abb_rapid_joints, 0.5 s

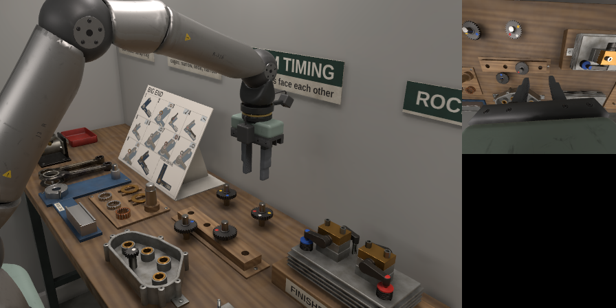R joints 12 28 14 85 -7 68 -5, 595 -29 225, -1 0 -100, 12 -99 0, 40. Torso joints 541. Camera 53 -646 597, 56 74 -38, 79 -61 -1
MoveAbsJ [12.4,28.2,13.5,84.7,-7.1,68.4,-4.6], vmax, fine, tool0;
g_MoveTo 40.0;
Set_torso [541.5];

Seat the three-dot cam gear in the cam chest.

MoveAbsJ [2.4,47.9,13.1,64.8,-10.5,68.7,0.6], vmax, fine, tool0;
